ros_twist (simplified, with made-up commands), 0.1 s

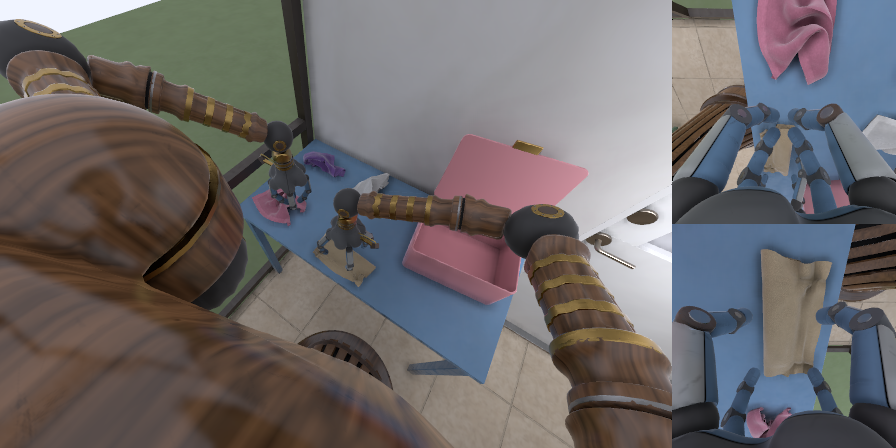R 437 246 869, 0 0 -100, -70 71 0, 123, tips 0 -71 179, 72 0 179, 0 71 179, -71 0 179. L 450 490 969, 0 0 -100, 70 71 0, 23, tips 0 21 179, 22 0 179, 0 -21 179, -22 0 179. Base. Head 35 58. Camera 93 45 1684, 43 30 -85, 57 -82 0

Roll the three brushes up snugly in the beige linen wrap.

right_twist: {linear: {x: 0.007, y: -0.001, z: -0.028}, angular: {x: 0.00, y: 0.00, z: 0.00}}
right_gripper: {position: 0.123}
right_thumb: {thumb_x: 0.000, thumb_y: 0.000, thumb_z: 0.000}
right_index: {index_x: 0.000, index_y: 0.000, index_z: 0.000}
right_middle: {middle_x: 0.000, middle_y: 0.000, middle_z: 0.000}
right_ring: {ring_x: 0.000, ring_y: 0.000, ring_z: 0.000}
left_twist: {linear: {x: 0.000, y: 0.000, z: 0.000}, angular: {x: 0.00, y: 0.00, z: 0.00}}
left_gripper: {position: 0.023}
left_thumb: {thumb_x: 0.000, thumb_y: 0.000, thumb_z: 0.000}
left_index: {index_x: 0.000, index_y: 0.000, index_z: 0.000}
left_middle: {middle_x: 0.000, middle_y: 0.000, middle_z: 0.000}
left_ring: {ring_x: 0.000, ring_y: 0.000, ring_z: 0.000}
cmd_vel: {linear: {x: 0.000, y: 0.000}, angular: {z: 0.00}}
head: {pan: 0.00, tilt: 0.00}
